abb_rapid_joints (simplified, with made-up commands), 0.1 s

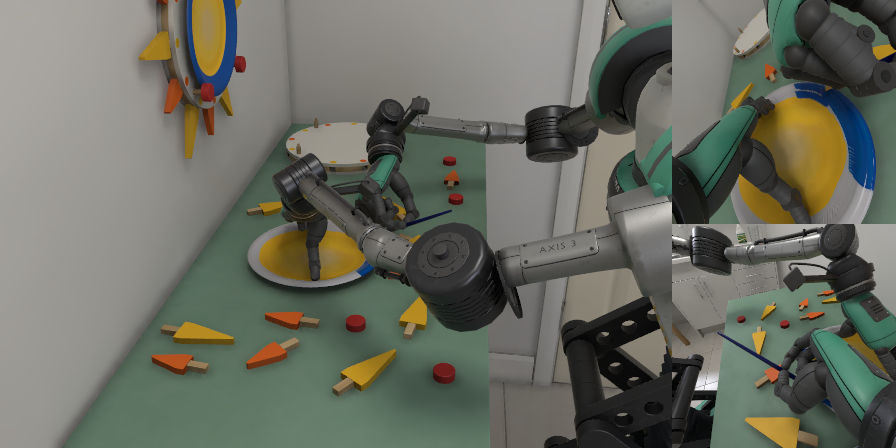R joints 38 48 -27 101 107 -82 -13, 424 -136 64, -55 41 -73, 56 83 4, 0, tips 18 38 106, 19 54 108, 7 45 62, -10 43 56, -22 42 51. L joints 76 2 -67 57 77 -62 -34, 577 -131 2, 0 0 -100, -20 98 0, 96, tips 15 36 105, 21 -130 107, 4 -131 108, -13 -131 105, -31 -125 83. Torso joints 191. Base. Camera 331 878 603, 18 -87 -46, -98 -19 -3
T_ROB_R: MoveAbsJ [38.5,48.1,-26.6,100.7,107.5,-82.0,-13.3], v10, fine, tool0;
T_ROB_R: g_MoveTo 0.0;
T_ROB_R: Set_thumb [17.7,38.3,106.1];
T_ROB_R: Set_index [18.9,53.6,108.1];
T_ROB_R: Set_middle [6.7,45.2,62.4];
T_ROB_R: Set_ring [-9.8,42.9,56.2];
T_ROB_R: Set_little [-22.2,41.5,50.9];
T_ROB_L: MoveAbsJ [76.2,2.3,-66.5,57.3,77.2,-61.8,-34.2], v10, fine, tool0;
T_ROB_L: g_MoveTo 96.0;
T_ROB_L: Set_thumb [14.7,36.4,105.3];
T_ROB_L: Set_index [21.0,-129.7,107.0];
T_ROB_L: Set_middle [4.4,-130.5,107.8];
T_ROB_L: Set_ring [-12.6,-131.1,104.7];
T_ROB_L: Set_little [-30.9,-125.1,83.2];
Set_torso [190.6];
Set_base [0.0,0.0,0.0];

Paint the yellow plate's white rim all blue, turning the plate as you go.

T_ROB_R: MoveAbsJ [37.9,47.8,-26.6,101.4,106.7,-80.1,-12.0], v100, fine, tool0;
T_ROB_R: Set_thumb [19.8,59.1,94.8];
T_ROB_R: Set_index [25.9,29.6,81.0];
T_ROB_R: Set_middle [6.7,45.2,62.3];
T_ROB_R: Set_ring [-9.9,43.0,56.0];
T_ROB_R: Set_little [-21.9,41.5,50.9];
T_ROB_L: MoveAbsJ [76.0,2.2,-66.6,56.8,77.3,-61.8,-34.4], v30, fine, tool0;
T_ROB_L: Set_thumb [15.5,36.6,104.3];
T_ROB_L: Set_index [21.0,-129.4,107.0];
T_ROB_L: Set_middle [4.5,-130.5,108.4];
T_ROB_L: Set_ring [-12.6,-130.8,105.0];
T_ROB_L: Set_little [-31.1,-125.4,83.0];
